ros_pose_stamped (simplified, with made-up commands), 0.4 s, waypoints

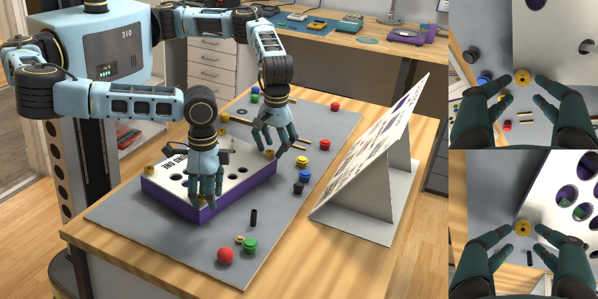R 577 -142 82, 7 4 -100, -45 89 0, 35, tips 18 -25 131, 19 26 131, -19 25 131, -19 -25 131. L 569 135 84, 0 8 -100, -100 0 0, 35, tips 19 26 131, 19 -26 131, -19 -24 131, -19 25 131. Base. Camera 1082 -743 679, -52 68 -52, 78 63 3
right_pose: {position: {x: 0.5773, y: -0.1425, z: 0.0824}, orientation: {x: -0.232, y: 0.972, z: 0.011, w: 0.040}}
right_gripper: {position: 0.0348}
right_thumb: {thumb_x: 0.0182, thumb_y: -0.0254, thumb_z: 0.1314}
right_index: {index_x: 0.0186, index_y: 0.0256, index_z: 0.1312}
right_middle: {middle_x: -0.0186, middle_y: 0.0245, middle_z: 0.1309}
right_ring: {ring_x: -0.0186, ring_y: -0.0246, ring_z: 0.1308}
left_pose: {position: {x: 0.5688, y: 0.1352, z: 0.0840}, orientation: {x: -0.707, y: 0.705, z: 0.029, w: 0.031}}
left_gripper: {position: 0.0349}
left_thumb: {thumb_x: 0.0186, thumb_y: 0.0255, thumb_z: 0.1305}
left_index: {index_x: 0.0186, index_y: -0.0256, index_z: 0.1308}
left_middle: {middle_x: -0.0186, middle_y: -0.0244, middle_z: 0.1306}
left_ring: {ring_x: -0.0186, ring_y: 0.0245, ring_z: 0.1307}
base: {forward: 0.0000, left: 0.0000, turn_left: 0.000}

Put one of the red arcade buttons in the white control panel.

right_pose: {position: {x: 0.5801, y: -0.1429, z: 0.1004}, orientation: {x: -0.266, y: 0.963, z: 0.009, w: 0.048}}
right_gripper: {position: 0.0346}
right_thumb: {thumb_x: 0.0182, thumb_y: -0.0253, thumb_z: 0.1314}
right_index: {index_x: 0.0186, index_y: 0.0254, index_z: 0.1313}
right_middle: {middle_x: -0.0186, middle_y: 0.0247, middle_z: 0.1309}
right_ring: {ring_x: -0.0186, ring_y: -0.0250, ring_z: 0.1307}
left_pose: {position: {x: 0.5721, y: 0.1450, z: 0.0992}, orientation: {x: -0.720, y: 0.693, z: 0.020, w: 0.030}}
left_gripper: {position: 0.0346}
left_thumb: {thumb_x: 0.0186, thumb_y: 0.0256, thumb_z: 0.1306}
left_index: {index_x: 0.0186, index_y: -0.0258, index_z: 0.1315}
left_middle: {middle_x: -0.0186, middle_y: -0.0249, middle_z: 0.1307}
left_ring: {ring_x: -0.0186, ring_y: 0.0247, ring_z: 0.1307}
